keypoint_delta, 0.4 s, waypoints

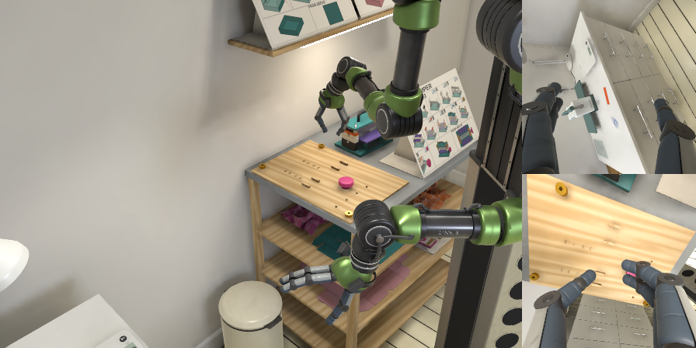R 209 815 1603, 4 100 -3, 91 -5 -42, 36, tips 0 -27 146, 12 26 146, -12 27 147. L 60 798 767, -76 65 -1, 65 76 1, 126, tips 0 75 145, 12 -74 147, -12 -74 147. Base. Camera 996, -3 52 85, 100 6 0

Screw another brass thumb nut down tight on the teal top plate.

R516544346486500478506502527t500499499i500500500m500500500 L500500499i500500500m500500500 B500500500
